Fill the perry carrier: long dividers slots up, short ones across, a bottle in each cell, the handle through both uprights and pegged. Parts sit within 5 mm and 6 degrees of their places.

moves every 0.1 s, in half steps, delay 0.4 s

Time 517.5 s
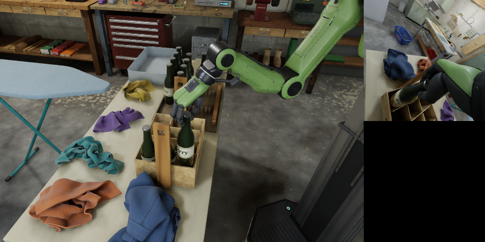C539 R503622404493599512414500449020t515528624i524565626m506563625r490543555e588605434

R501538501
R501526501
R503516500
R501508499
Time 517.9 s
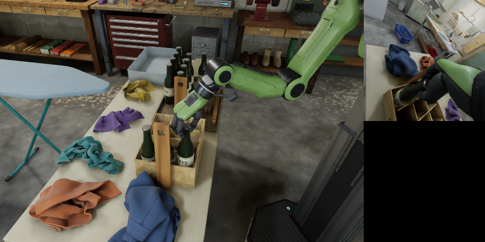C539 R503635405493599512413500450020t515528624i524565626m506563625r490543555e592607436

R501504499
hold
hold
R501502501t502523492i498487495m500489495
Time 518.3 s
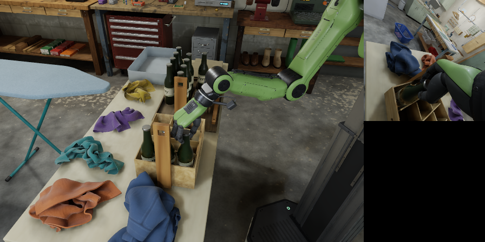C539 R503641405493599512413500450020t515528624i524565626m506563625r490543555e593608436

Rt500508498i499495499m500496499
Rt500499500i500501500m500501500
R501500499t500498500i500502500m500502500
Rt500498500i500504500m500503500
Rt500497500i500504500m500504500
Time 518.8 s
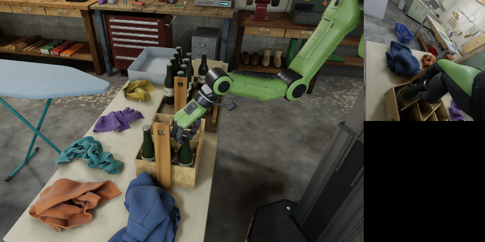C539 R503642405493599512413500450021t515528624i524564625m507563625r490543555e594608436

Rt501495500i500506500m500508500r500498504
Rt501495500i500504500m500506500r500497506
Rt501498500i500502500r500498508
Rt500501500
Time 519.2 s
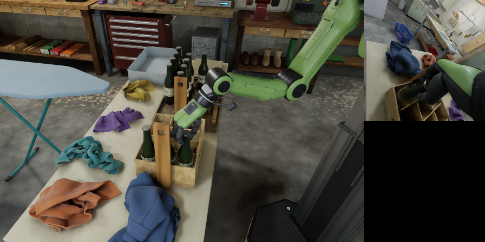C539 R503642405493599512413500450027t514525624i524568626m506566626r490543555e594608436

R500498500t500498500i500503500m500503500r500500504
R500490500t500498500
R500478500r500500502
R499464501500502500500
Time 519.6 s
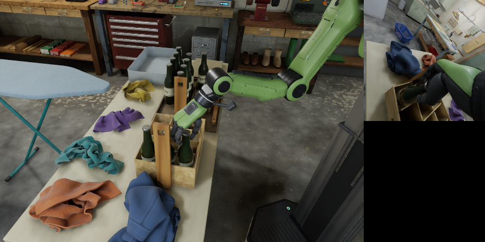C539 R503642405493599512413500450037t515520624i524572626m506572626r490540563e594608436

R499456504
R495452517500506500500
R492454533501510499500
R487458556503518497500
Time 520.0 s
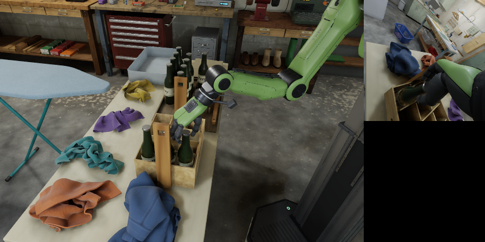C539 R503639405493599512413500450041t515519624i524575626m506575626r490540566e593608436

R484462577503524497500
R482464592504530498500
R481464599505532497500
R484466601505534497500
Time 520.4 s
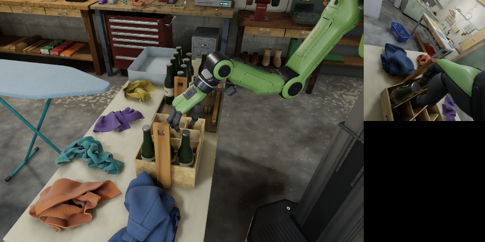C539 R502629410494599513411501455042t515519624i524575626m506575626r490541566e590606438

R484468604505536497500
R487472604505536497500
R487474604505536497500
R490476604505536497500
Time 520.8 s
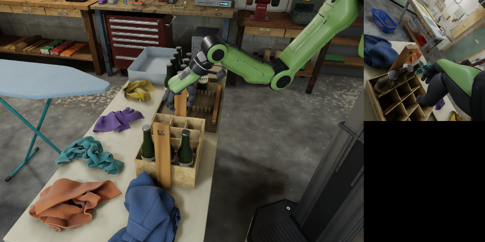C539 R498622429499599517403503476042t515519624i524575626m506575626r490541566e585604448

R492478605506538500500
R496484604506538500500
R499492603506538500500
R500500602504536501500
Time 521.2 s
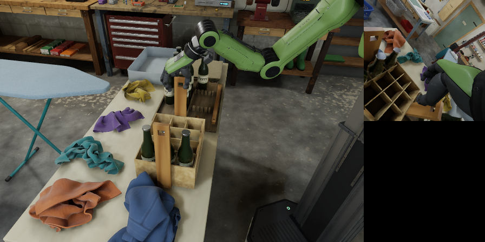C539 R495616450506598519400506502042t515519624i524575626m506575626r490541566e579600461

R503510602504536501500
R507524600504536501500
R510534603504538501500
R514542601504536501500
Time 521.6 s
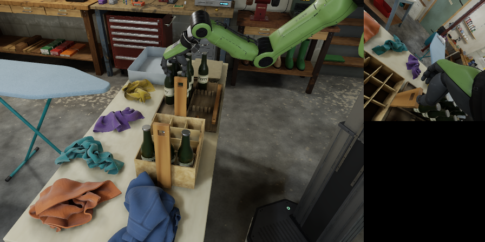C539 R494613471512597520405505530042t515519624i524575626m506575626r490541566e577594473

R515544597503534503500
R516544584503528503500
R516536568502524504500
R514528550502518504500
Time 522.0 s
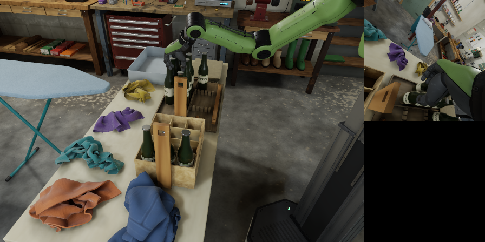C539 R495619492516597519416504554042t515519624i524575626m506575626r490541566e578590483

R511520539503512503500
R508514524501508501500
R504508514
hold
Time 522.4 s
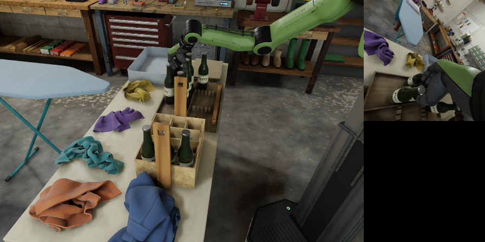C539 R497627509518597516429501570042t515519624i524575626m506575626r490541566e580588489

R501500501
hold
hold
hold
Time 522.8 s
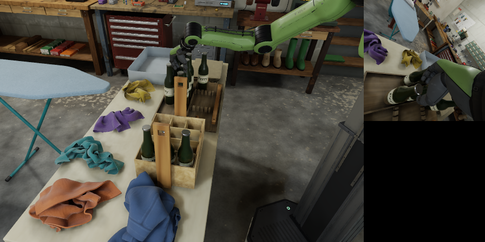C539 R499630514518597516432500573042t515519624i524575626m506575626r490541566e581588491

hold
hold
R499500499
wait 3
R500510500500498500500
R500522500500496500500
R500534500500492500500
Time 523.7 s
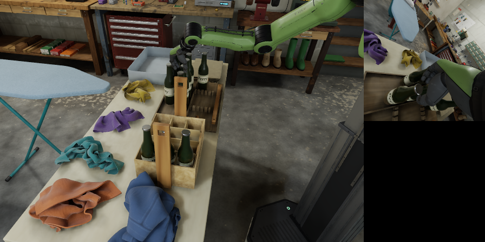C539 R499630513518597516432500573042t515519624i524575626m506575626r490541566e581588491

R499538499500490500500
R500536497500490500500
R500528497500492500500
R500520500
R500512500500498503500
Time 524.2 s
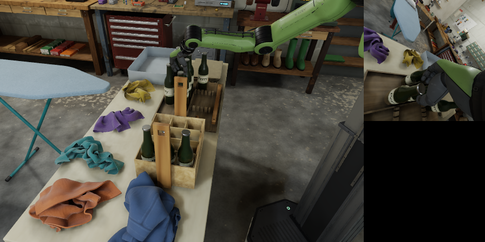C539 R498634514517597517430500571042t515519624i524575626m506575626r490541566e582589491

R500506500501498501500
hold
R500500500500500500500
Rt500505500i500495500m500495500
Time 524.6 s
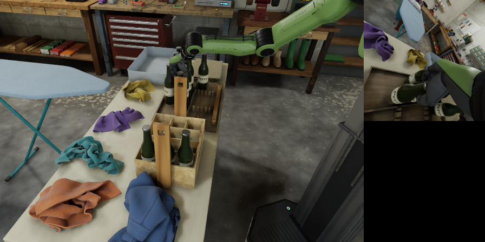C539 R498641513517597518426501567042t515519624i524575626m506575626r490541566e583591490

Ri500494500m500494500
Rt500505500i500494500m500494500
Rt500504500i500494500m500494500
Rt500504500i500494500m500494500
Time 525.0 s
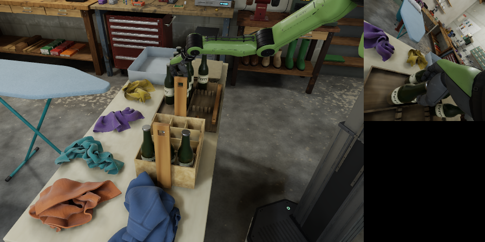C539 R498641514516597518425500566041t515519624i524575626m506575626r490541566e584591490

Rt500504500i500494500m500494500
Rt500499500m500494500
Rt500506499i499496499m500497499
Rt502519495i498491497m499492496r500500498
